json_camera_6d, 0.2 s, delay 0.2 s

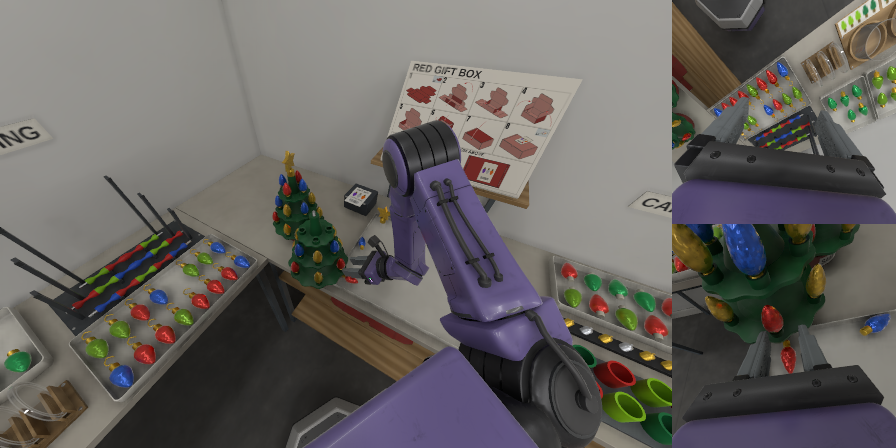R 48 139 733, -69 12 71, 52 -61 60, 40. L -553 122 281, 1 69 72, -96 20 -19, 94. Base. Head -28 46. Camera 711, 0 -69 -72
{"right": {"position": [0.048, 0.139, 0.733], "rotation": [-0.503, -0.785, -0.362, 0.516, -0.609, 0.603], "gripper": 0.040}, "left": {"position": [-0.553, 0.122, 0.281], "rotation": [0.274, 0.691, -0.669, -0.962, 0.201, -0.187], "gripper": 0.094}, "base": [0.000, 0.000, 0.000], "head": [-0.487, 0.803]}

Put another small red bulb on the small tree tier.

{"right": {"position": [0.049, 0.156, 0.750], "rotation": [-0.505, -0.783, -0.363, 0.519, -0.612, 0.598], "gripper": 0.040}, "left": {"position": [-0.553, 0.122, 0.280], "rotation": [0.274, 0.691, -0.669, -0.962, 0.201, -0.187], "gripper": 0.094}, "base": [0.000, 0.000, 0.000], "head": [-0.487, 0.800]}
